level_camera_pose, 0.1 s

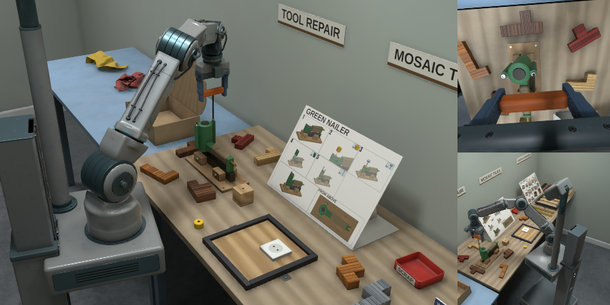R -55 718 1750, 0 100 0, 84 0 54, 83. Base. Camera 980, 0 48 88, 100 0 0
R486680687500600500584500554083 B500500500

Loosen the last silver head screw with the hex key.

R486680687499600499550501587073
